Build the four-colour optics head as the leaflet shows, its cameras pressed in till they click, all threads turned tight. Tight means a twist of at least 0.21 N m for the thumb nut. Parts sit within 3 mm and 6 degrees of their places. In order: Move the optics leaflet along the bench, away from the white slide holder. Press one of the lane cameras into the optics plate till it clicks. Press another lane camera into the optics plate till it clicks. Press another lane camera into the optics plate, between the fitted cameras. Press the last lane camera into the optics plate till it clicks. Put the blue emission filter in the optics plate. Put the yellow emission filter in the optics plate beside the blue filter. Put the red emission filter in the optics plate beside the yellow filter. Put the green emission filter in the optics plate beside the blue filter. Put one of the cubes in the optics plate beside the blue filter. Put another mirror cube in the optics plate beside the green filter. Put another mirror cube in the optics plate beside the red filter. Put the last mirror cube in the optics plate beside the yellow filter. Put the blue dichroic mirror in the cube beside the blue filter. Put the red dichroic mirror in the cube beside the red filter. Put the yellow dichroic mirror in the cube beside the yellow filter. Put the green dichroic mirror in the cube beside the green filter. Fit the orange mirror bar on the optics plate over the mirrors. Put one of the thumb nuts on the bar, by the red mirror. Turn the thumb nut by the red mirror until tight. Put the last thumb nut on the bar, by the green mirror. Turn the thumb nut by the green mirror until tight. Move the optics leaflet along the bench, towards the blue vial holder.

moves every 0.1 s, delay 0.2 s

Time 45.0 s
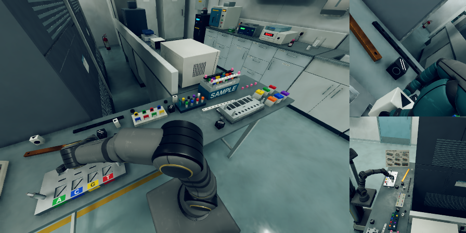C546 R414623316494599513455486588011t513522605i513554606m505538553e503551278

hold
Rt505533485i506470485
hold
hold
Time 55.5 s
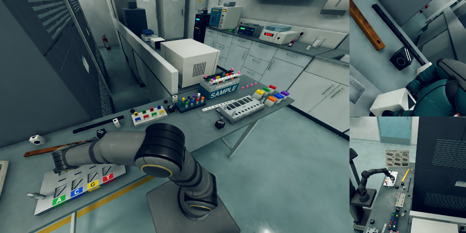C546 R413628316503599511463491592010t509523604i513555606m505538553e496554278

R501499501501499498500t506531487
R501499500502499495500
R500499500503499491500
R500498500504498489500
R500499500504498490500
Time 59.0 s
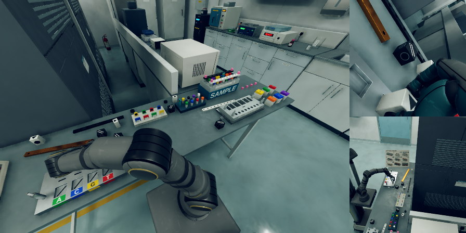C546 R412632316517597517463490592010t506523603i513555606m505538553e489558278

hold
R501501501t507522493i504477491
R501500501t502507498i501493498
Rt500499500i500501500
Rt500499500
Rt500498500i500502500
Rt500498500i500502500
Rt502494500i501506500m500499502
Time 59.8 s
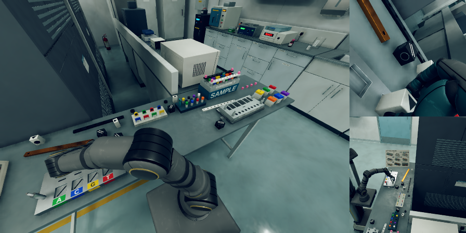C546 R413632316517597517463490592014t506521603i513557606m505538553e489558278

Rt504493501i500506500m500499505
Rt505496501i500504500
Rm500500505
R501494501t503501500m500500505
R501483501t502501500
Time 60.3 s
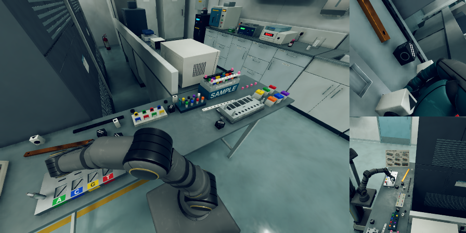C546 R413632316517597517463490592022t510515604i513563606m505537557e489558278

R504473507500495500500m500500503
R510468517500489499500
R517470530500482498500
R522476542500479498500
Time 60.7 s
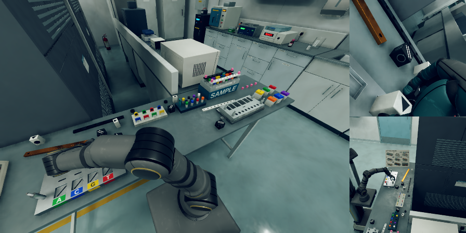C546 R413626317517597518460490591021t512516604i513563606m505537562e493556279

R526484550500477497500t501495500i500505499
R528490554500476497500t501493500i500507499
R529494555500475497500t500494500
R529497554501475497500i500503500
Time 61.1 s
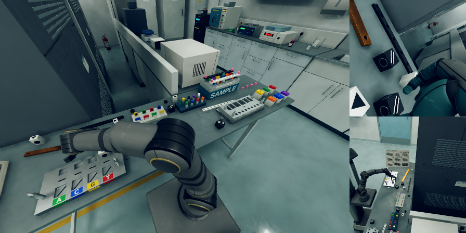C546 R421619332515596522437492577026t513513604i513566605m505537562e504551281

R529499555501475498500
R529499555501475498500t500499500
R529499556502475498500
R529499556503475498500
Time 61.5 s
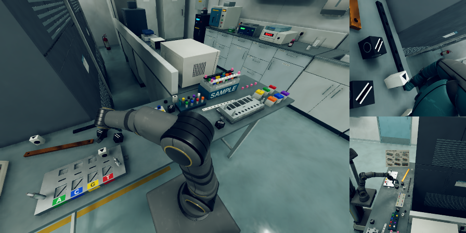C546 R428618348511596525419494559031t513510604i513569605m505537562e510550284

R529499556503475498500
R529499556503475498500
R529499556503474498500
R529500555503474498500
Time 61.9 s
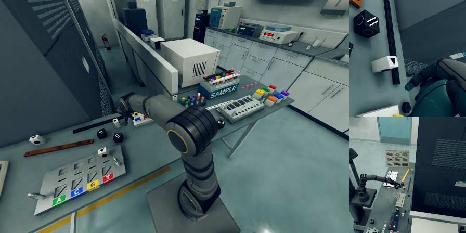C546 R439618369506595530405496531031t513509604i513569605m505537562e511552293

R529500555503474499500
R529500555503475499500
R529500555503475499500
R529500555503475499500
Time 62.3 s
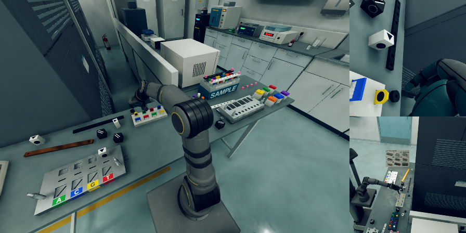C546 R446618385499594533400497505031t513509604i513569605m505537562e513558308

R527501549503477499500
R523501541502482499500
R516500528502488500500
R509500516501493500500
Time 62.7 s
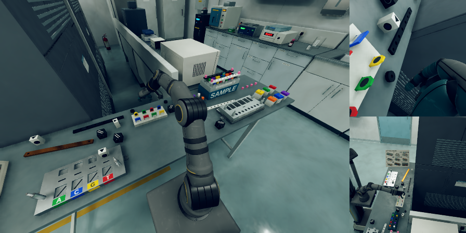C546 R455618402491593535403499477031t513509604i513569605m505537562e514572324

R504499506501497500500
hold
hold
hold
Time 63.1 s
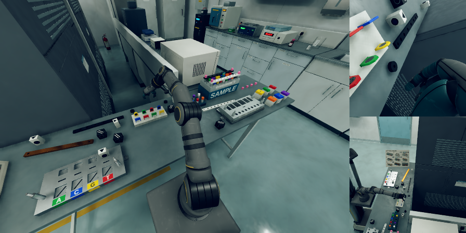C546 R458618408488593535405499469031t513509604i513569605m505537562e513578328

hold
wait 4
R500500500 B500497500
B500487500
B500472500
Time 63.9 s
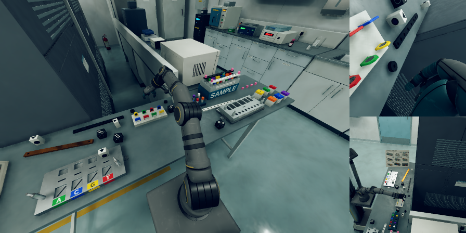C546 R458618408488593535405499469031t513509604i513569605m505537562e514578329

B500458500
B500447500
B500441500
B500438500
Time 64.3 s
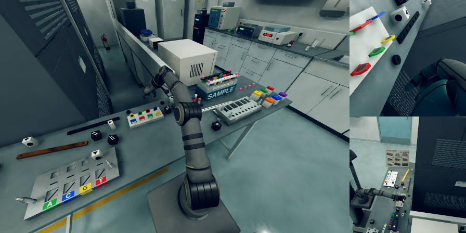C546 R458618408488593535405499469031t513509604i513569605m505537562e517578330

B500439500
B500444500
B500453500
B500465500
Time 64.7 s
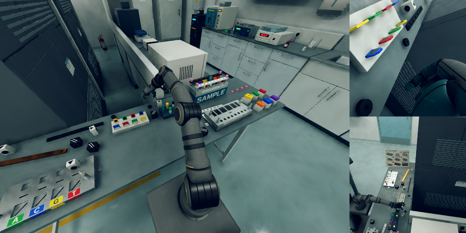C546 R458618408488593535405499469031t513509604i513569605m505537562e515578329

R498499499 B500479500
hold
hold
hold
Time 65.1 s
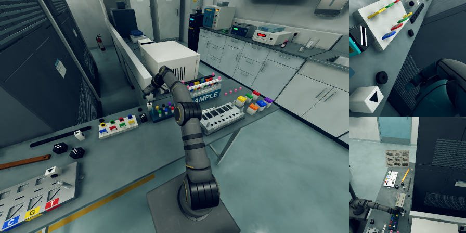C546 R457618407488593535405499469031t513509604i513569605m505537562e512578328

hold
hold
hold
R496510499
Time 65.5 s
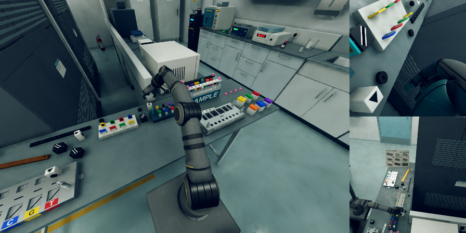C546 R458618408488593535405499469031t513509604i513569605m505537562e513578328

R492521499500501500500
R491532499
R493535500500502499500t500503500i500497500
R497532500t500505500i500495500
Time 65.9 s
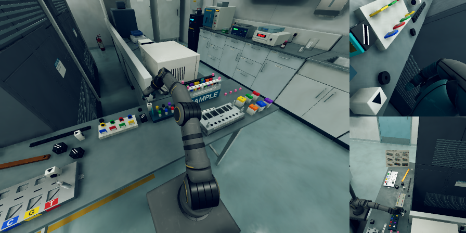C546 R456624407488593535405499470031t513509604i513569605m505537562e513578328

R499526500t500505500i500495500
R500517499t500505500i500495500
Rt500504500i500495500
Rt500504500i500495500
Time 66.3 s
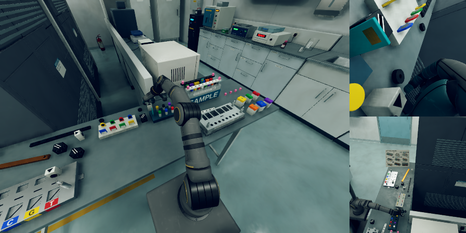C546 R455634407490593535404500471023t513514604i513564605m505537562e513579329

Rt500504500i500496500
Rt500501500i500495500
Rt500505499i500494499
Rt501518496i502483495m500500498
Rt503529490i504473489m500500497
R501495500500501500500t503532489i505471488
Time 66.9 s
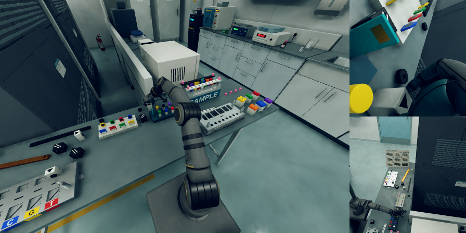C546 R455634407490593535404500471018t513517604i513559605m505537562e513579329

R501487500500503500500t503532488i504471487m500500497
R500480500500507500500m500500497
R500476500501512500500
R500475500501517501500m500500497
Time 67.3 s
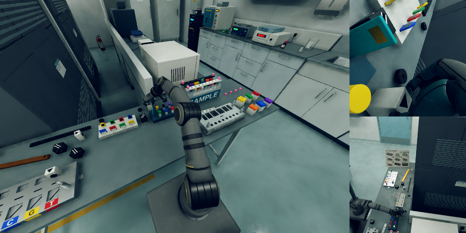C546 R455631407491593535403500474016t513518604i513558605m505537558e513578328

R500473500500520501500
R500471499500522500500
R499470499500524500500t504531488m500500498
R500470499500524500500
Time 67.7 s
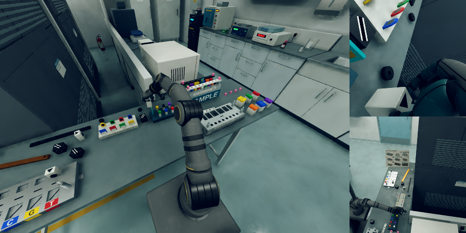C546 R455623407498593537400500495016t513518604i513558605m505537555e512570322

R500470499500525500500
R500470499500524500500m500501499
R500470499500524500500
R501470499500524500500
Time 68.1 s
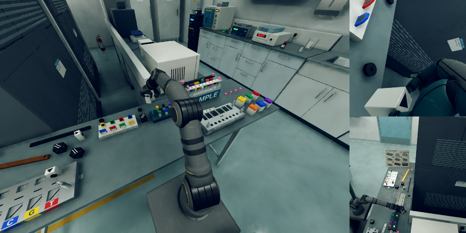C546 R455614407507593536402500519016t513518604i513558605m505537554e509564315

R502470499500525500500
R502470499501525500500
R502470498501525500500
R503470497501524500500
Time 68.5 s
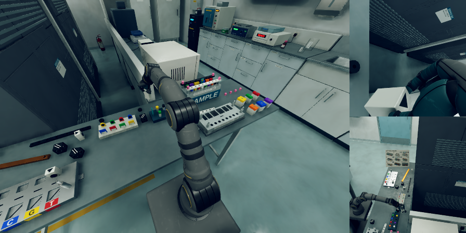C546 R456603406518593532413500549017t513518604i513558605m505538553e505562310

R505470496500524500500
R507473495500524500500
R511477492500525500500
R515483489500525500500
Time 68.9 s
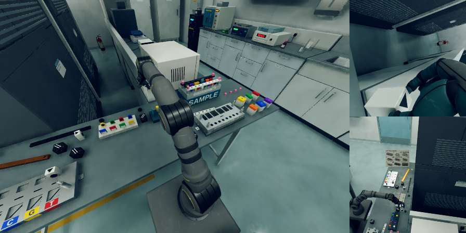C546 R458594405526593526430500571017t513518604i513558605m505538553e501561307

R518490486500524500500
R519496486500522500500
R516498488500518500500
R512499491500513500500
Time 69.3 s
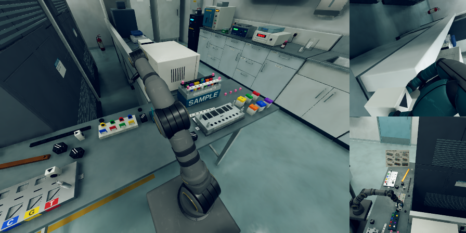C546 R463589401532593518452500588017t513518604i513558605m505538553e500560303

hold
hold
hold
hold
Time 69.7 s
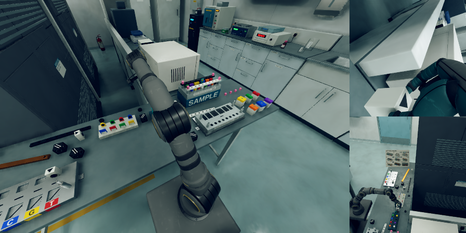C546 R466589398534593515462499592017t513518604i513558605m505538553e500558300

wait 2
B500503500
B500509500
B500517500
B500524500
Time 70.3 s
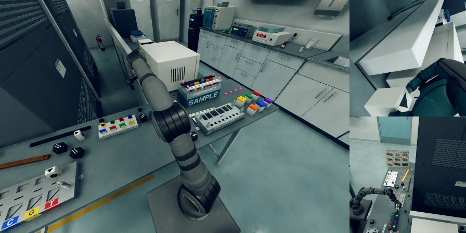C546 R466589398534593514462500592017t513518604i513558605m505538553e499558300

B500530500
B500536500
B500542500
B500548500
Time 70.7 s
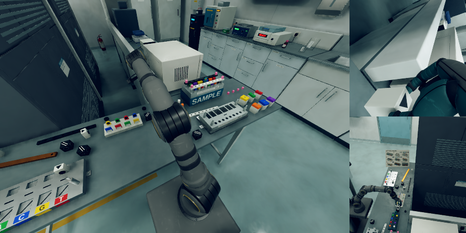C546 R466589398534593514462500592017t513518604i513558605m505538553e497558299

B500554500
B500559500
B500563500
B500566500
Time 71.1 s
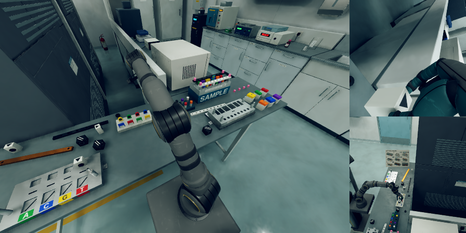C546 R466589398534593514462500592017t513518604i513558605m505538553e499558300

B500569500
B500572500
B500574500
B500575500
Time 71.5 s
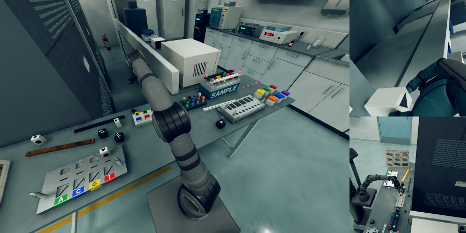C546 R466589398534593514462500592017t513518604i513558605m505538553e496558299

B500576500
B500576500
B500576500
B500574501
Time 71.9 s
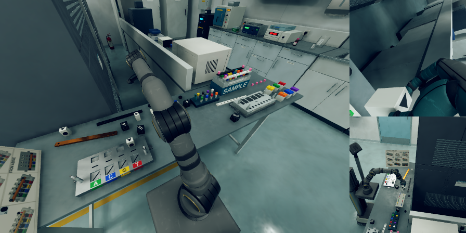C546 R466589398534593514462500592017t513518604i513558605m505538553e500558300

B500572501
B500569500
B500566500
B500562500
